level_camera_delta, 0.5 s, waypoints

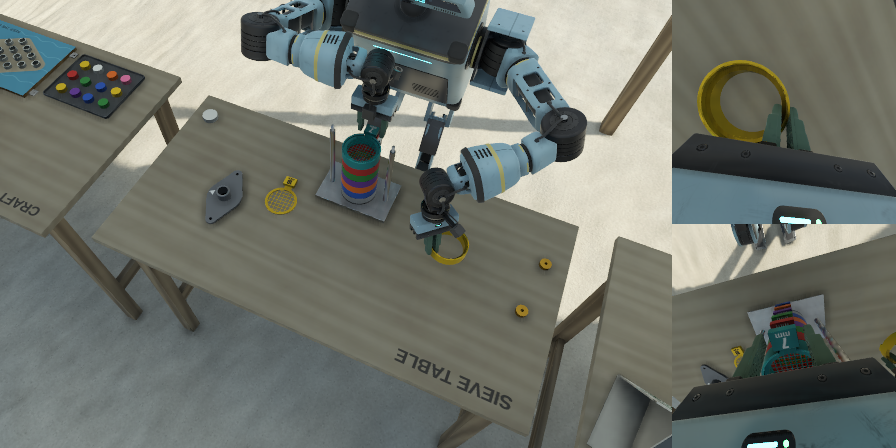R 103 1032 935, 0 100 0, 91 0 -42, 53. L 257 1158 637, 8 97 -25, -95 0 -31, 9. Base. Camera 1241, 0 85 52, 100 -1 0

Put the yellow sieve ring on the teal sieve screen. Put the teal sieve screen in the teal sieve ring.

R475448513500530500500 L439409551500547500491
